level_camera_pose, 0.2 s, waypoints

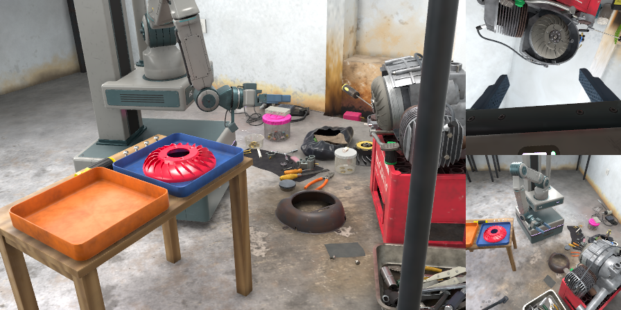R 114 472 1415, 97 15 20, -24 33 91, 105. Base. Camera 952, -2 42 91, 100 6 0
R529618604597515520476533591105 B500500500

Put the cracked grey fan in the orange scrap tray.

R543623610599490512490523597105
